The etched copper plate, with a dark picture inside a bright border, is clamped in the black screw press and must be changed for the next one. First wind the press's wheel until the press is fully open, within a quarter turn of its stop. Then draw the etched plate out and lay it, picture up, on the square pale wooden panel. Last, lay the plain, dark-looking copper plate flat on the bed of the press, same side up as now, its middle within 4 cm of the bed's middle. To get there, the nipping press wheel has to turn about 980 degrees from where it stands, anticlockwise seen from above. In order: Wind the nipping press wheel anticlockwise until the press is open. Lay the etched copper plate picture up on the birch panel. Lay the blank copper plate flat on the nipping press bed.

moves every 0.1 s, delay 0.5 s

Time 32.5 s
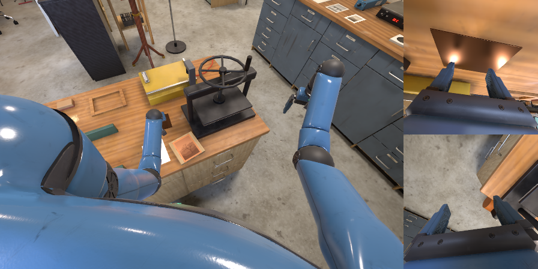C559 R604651369500600500406500535094e577614297 L430707402481583553406500466069e448647292

hold
R499501504
L500517498
L496517498497498499500
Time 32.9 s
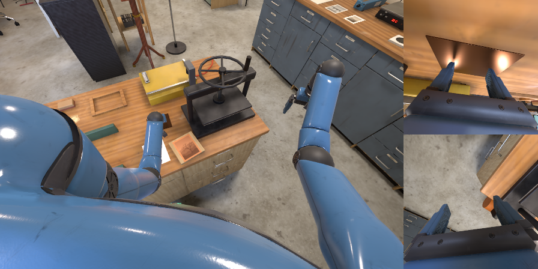C559 R603651370500600500406500535094e576614299 L429709405480581555406500466069e447647295

L492517498497495500500
L487517498497492500500
L483517497496490500500
L479517495496488500500
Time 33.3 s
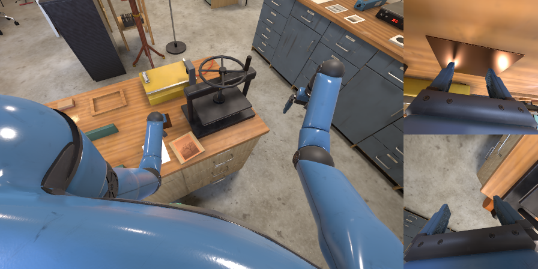C559 R604651370500600500406500535094e577614299 L430709404480581555406500466069e448647294

L476517494497487500500
L475516493497486500500
L476516492497485499500
L477516493497486499500
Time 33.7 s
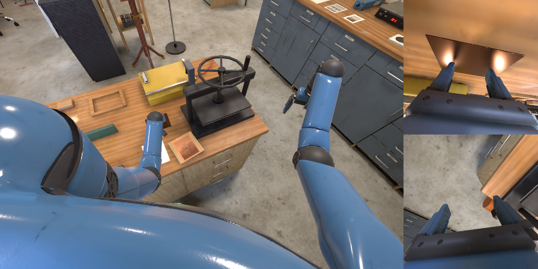C559 R603651370500600500406500535094e576614299 L426709404476581554408500460068e446647295

L478516493497486499503
L477516491497485499503
L477516490497485499503
L477516489498486499503
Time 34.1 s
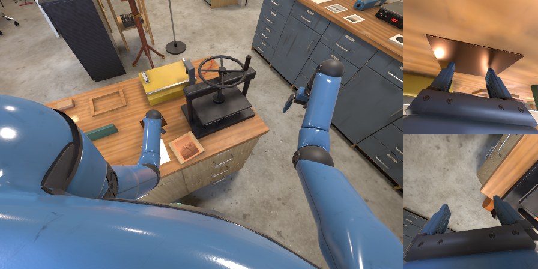C559 R603651370500600500406500535094e576614299 L419709403467581548417500444068e446646298

L477516488498486499503
L478516487498485499500
L479516486498485499500
L479516484498486498500
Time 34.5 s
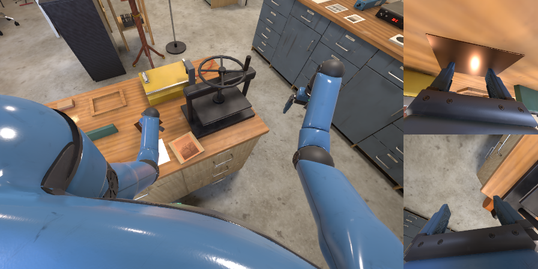C559 R603651370500600500406500535094e576614298 L410709402459582540430500429068e445645301

L479516482498486498500
L481516481498485499500
L483516480498485499500
L484516479498486498500
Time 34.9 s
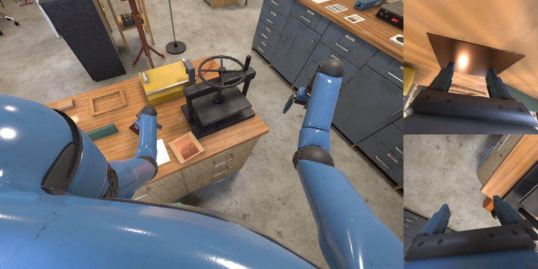C559 R603651370500600500406500535094e576614298 L403709399451581532445500416070e443643304

L485516477498486498500
L486516476498485498500
L488516475498485498500
L490516474498485498500
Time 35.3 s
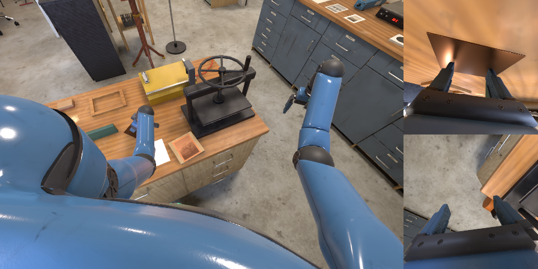C559 R603651370500600500406500535094e576614298 L396709394446581522463500407070e442642305

L492516474498485498500
L494516473498486498500
L495516472498486498500
L496516472499485498500
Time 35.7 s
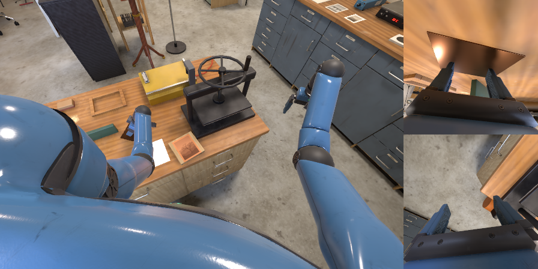C559 R603651370500600500406500535094e576614298 L391709387444582511482500402070e441642306

L498516473499485498500
L499516473499485498500
L500516473499485498500
L501516472499485498500
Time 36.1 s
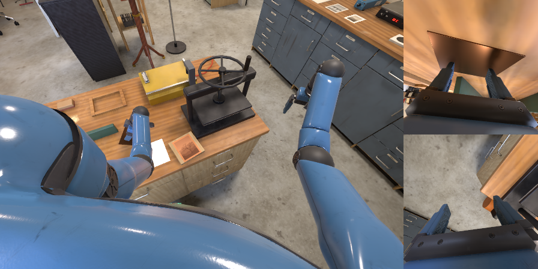C559 R603651370500600500406500535094e576614298 L388709379443582500501500400070e440643304

L502516472499486498500
L503516472499486498500
L503516473499485498500
L503516476499487499500
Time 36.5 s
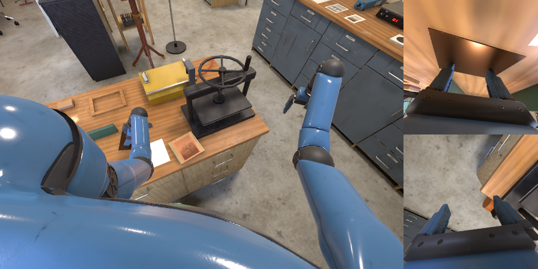C559 R603651370500600500406500535094e576614298 L388709371445582488521500402069e440643303

L503516480499490499500
L502516485499494498500
hold
hold
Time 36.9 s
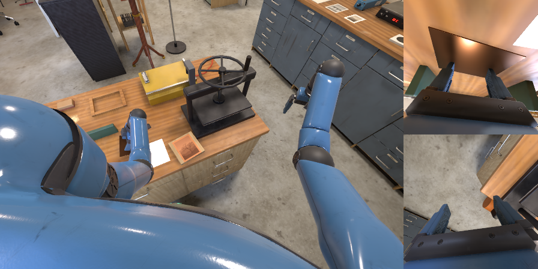C559 R603651370500600500406500535094e576614298 L389709362448583478540500408069e440644300

L506516490499498499500
L511516489499497499500
L515516488499496498500
L517516487500496498500
